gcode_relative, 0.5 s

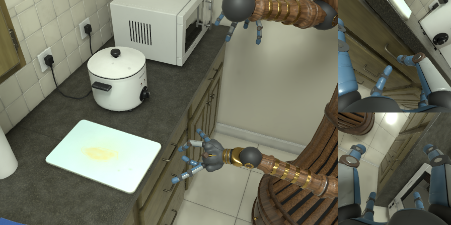R 290 -526 1119, 22 -4 -98, 55 -82 15, 195, tips 0 -110 179, 109 0 179, 0 109 179, -109 0 179. L 733 -147 836, 67 -67 -33, 23 -24 94, 28, tips 0 24 179, 146 0 157, 0 -24 179, -146 0 157. Camera 1132 694 1896, -28 -69 -67, -93 38 -1

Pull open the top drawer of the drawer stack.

T1 G91 G1 X0.0 Y-0.3 Z-0.1
T2 G91 G1 X29.0 Y-29.8 Z-13.1 A-0.2 B-0.2 C-0.1 S27.5
